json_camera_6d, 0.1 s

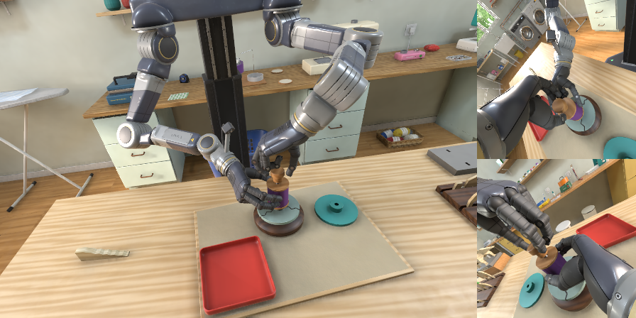R 96 85 631, 95 31 -2, -20 58 -79, 46, tips 16 17 124, 25 77 126, 6 78 126, -10 43 56, -22 41 51. L 94 27 590, 11 82 56, 96 6 -27, 38, tips 15 -20 125, 24 -73 126, 7 -73 125, -10 -40 66, -21 -39 60. Base. Camera 542, -11 -82 -57
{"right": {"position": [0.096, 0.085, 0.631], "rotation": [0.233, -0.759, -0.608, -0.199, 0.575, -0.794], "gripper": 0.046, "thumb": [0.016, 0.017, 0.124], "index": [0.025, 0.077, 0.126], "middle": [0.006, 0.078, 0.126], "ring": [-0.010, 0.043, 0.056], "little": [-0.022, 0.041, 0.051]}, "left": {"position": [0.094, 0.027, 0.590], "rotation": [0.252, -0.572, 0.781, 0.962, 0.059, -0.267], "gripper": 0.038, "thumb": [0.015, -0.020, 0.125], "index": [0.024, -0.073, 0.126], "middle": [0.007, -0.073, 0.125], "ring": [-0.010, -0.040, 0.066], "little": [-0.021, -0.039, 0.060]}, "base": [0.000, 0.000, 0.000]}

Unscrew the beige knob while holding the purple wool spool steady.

{"right": {"position": [0.096, 0.087, 0.632], "rotation": [0.235, -0.757, -0.610, -0.201, 0.576, -0.792], "gripper": 0.031, "thumb": [0.019, 0.060, 0.108], "index": [0.023, 0.054, 0.120], "middle": [0.005, 0.056, 0.119], "ring": [-0.011, 0.043, 0.055], "little": [-0.021, 0.041, 0.051]}, "left": {"position": [0.094, 0.028, 0.590], "rotation": [0.628, -0.496, 0.600, 0.771, 0.292, -0.566], "gripper": 0.035, "thumb": [0.015, -0.023, 0.125], "index": [0.024, -0.070, 0.126], "middle": [0.007, -0.071, 0.125], "ring": [-0.010, -0.041, 0.066], "little": [-0.021, -0.039, 0.059]}, "base": [0.000, 0.000, 0.000]}
